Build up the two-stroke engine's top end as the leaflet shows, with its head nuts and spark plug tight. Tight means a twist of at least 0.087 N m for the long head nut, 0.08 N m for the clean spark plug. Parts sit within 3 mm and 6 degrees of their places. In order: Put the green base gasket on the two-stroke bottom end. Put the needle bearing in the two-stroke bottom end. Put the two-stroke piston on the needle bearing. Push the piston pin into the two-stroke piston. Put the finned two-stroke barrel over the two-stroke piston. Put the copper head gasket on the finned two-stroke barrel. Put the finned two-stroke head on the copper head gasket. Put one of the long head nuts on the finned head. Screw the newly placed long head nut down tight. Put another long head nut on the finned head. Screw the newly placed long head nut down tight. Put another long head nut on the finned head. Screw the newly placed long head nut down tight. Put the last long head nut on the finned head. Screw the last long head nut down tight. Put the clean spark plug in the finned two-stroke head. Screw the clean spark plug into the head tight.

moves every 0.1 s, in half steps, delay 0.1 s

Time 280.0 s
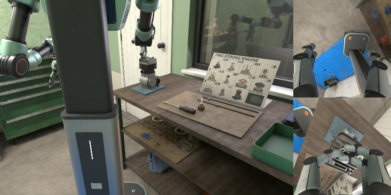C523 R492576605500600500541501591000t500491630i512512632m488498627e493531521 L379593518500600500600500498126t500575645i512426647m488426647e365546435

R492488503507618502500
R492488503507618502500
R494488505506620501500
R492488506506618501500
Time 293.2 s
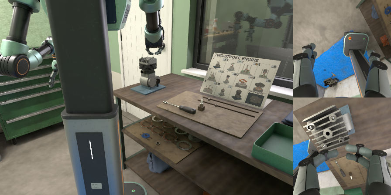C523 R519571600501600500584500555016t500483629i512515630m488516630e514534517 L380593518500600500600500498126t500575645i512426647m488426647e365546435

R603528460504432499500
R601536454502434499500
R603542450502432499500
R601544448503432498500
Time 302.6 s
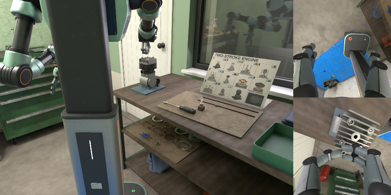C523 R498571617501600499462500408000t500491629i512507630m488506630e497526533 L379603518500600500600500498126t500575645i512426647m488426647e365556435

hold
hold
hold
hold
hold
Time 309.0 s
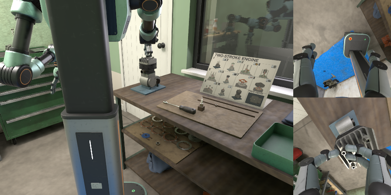C523 R501576617500600501530501405013t500484630i512515630m488515630e499529532 L379603518500600500600500498126t500575645i512426647m488426647e365556435

hold
hold
hold
R497458512515452496500
R497458512515404496500
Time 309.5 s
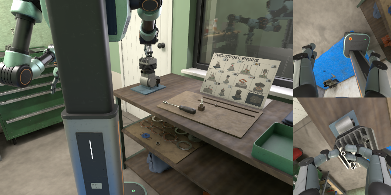C523 R500576616500600501532501405013t500484630i512515630m488515630e499529531 L379603518500600500600500498126t500575645i512426647m488426647e365556435

R496458511515382496500
R498458511514382495500
R496460511514380495500
R496460511515380496500
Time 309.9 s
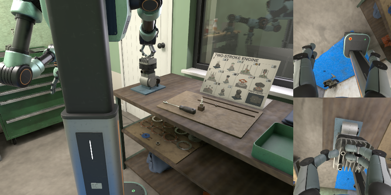C523 R500576616500600500592500461013t500484630i512515630m488515630e499529531 L379603518500600500600500498126t500575645i512426647m488426647e365556435

R497460510515380496500
R502460509514380495500
R502460509514380495500
R503460510515380496500
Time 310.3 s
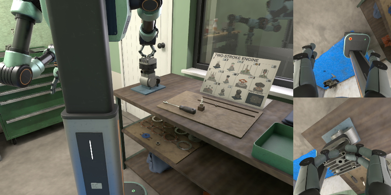C523 R500576615500600500589500546013t500484630i512515630m488515630e499530531 L379603518500600500600500498126t500575645i512426647m488426647e365556435

R501460512515382496500
R502460513515380496500
R501460514514378495500
R502458516514378495500
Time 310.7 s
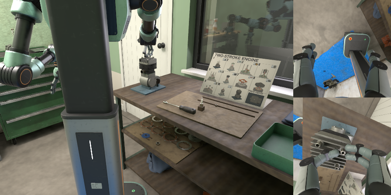C523 R501576615500600500523500597013t500484630i512515630m488515630e499530531 L379603518500600500600500498126t500575645i512426647m488426647e365556435

R499456518516378495500
R500456520516382495500
R497456520515382494500
R496456521515380494500
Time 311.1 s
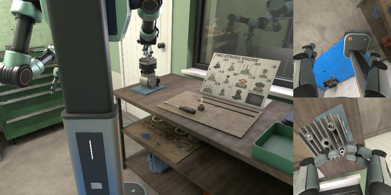C523 R502576616500600501449499586013t500484630i512515630m488515630e500529531 L379603518500600500600500498126t500575645i512426647m488426647e365556435

R493454520515378496500
R493454518515380496500
R492454516516382495500
R491454514518382494500
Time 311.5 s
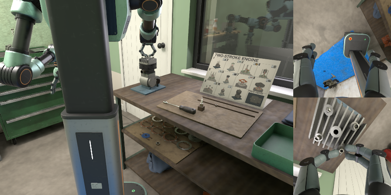C523 R501576617500600500400500505013t500484630i512515630m488515630e499527533 L379603518500600500600500498126t500575645i512426647m488426647e365556435

R492454513516382495500
R493454510516382495500
R494454509516380495500
R494456509516388495500t500505500i500496500m500496500
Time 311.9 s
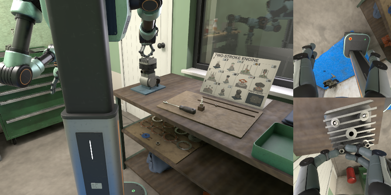C523 R500576617500600500424500435013t500484630i512515630m488515630e499528532 L379603518500600500600500498126t500575645i512426647m488426647e365556435

R496458511515422496500t500506500i500495500m500495500
R498458511514464499500i500495500m500495500
R498458511514488499500t500499500i500498500m500495500
Ri500500499m500495500
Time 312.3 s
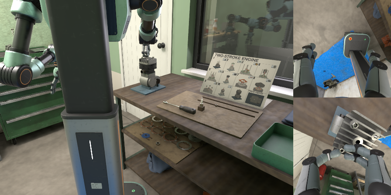C523 R499576616500600500472500404005t500489630i512512631m488510630e498529532 L379603518500600500600500498126t500575645i512426647m488426647e365556435

Ri500500499m500495500
R498460514t500504498i500497499m500498499
Rt500511493i500491495m500494495
Rt500512493i500490495m500494495
